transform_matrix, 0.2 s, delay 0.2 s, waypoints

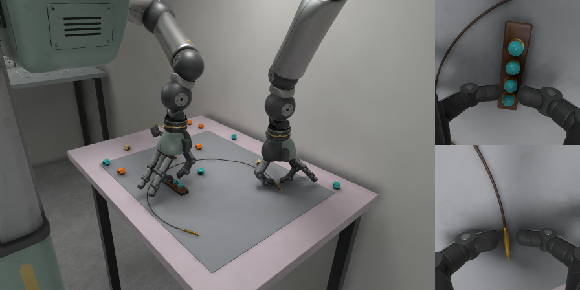R 500 -209 4, 6 -4 -100, 87 -48 7, 15, tips 0 -17 129, 23 102 129, 0 15 130, -23 102 129. L 266 -39 29, -8 0 -100, 100 4 -8, 14, tips 0 19 128, 23 -89 140, 0 -13 131, -23 -85 142. Base. Camera -137 -668 487, 60 67 -43, 75 -66 2
right matrix: 0.484 0.873 0.059 0.500 0.875 -0.482 -0.036 -0.209 -0.003 0.069 -0.998 0.004; gripper: 0.015; thumb: 0.000 -0.017 0.129; index: 0.023 0.102 0.129; middle: 0.000 0.015 0.130; ring: -0.023 0.102 0.129
left matrix: -0.038 0.996 -0.077 0.266 0.999 0.039 0.002 -0.039 0.005 -0.077 -0.997 0.029; gripper: 0.014; thumb: 0.000 0.019 0.128; index: 0.023 -0.089 0.140; middle: 0.000 -0.013 0.131; ring: -0.023 -0.085 0.142
base: 0.000 0.000 0.000

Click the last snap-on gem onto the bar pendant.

right matrix: 0.484 0.873 0.059 0.500 0.875 -0.482 -0.037 -0.209 -0.004 0.069 -0.998 0.005; index: 0.023 0.103 0.129; middle: 0.000 0.016 0.130
left matrix: -0.039 0.996 -0.077 0.266 0.999 0.039 0.004 -0.038 0.007 -0.077 -0.997 0.029; thumb: 0.000 0.016 0.128; index: 0.023 -0.102 0.130; middle: 0.000 -0.014 0.130; ring: -0.023 -0.101 0.130
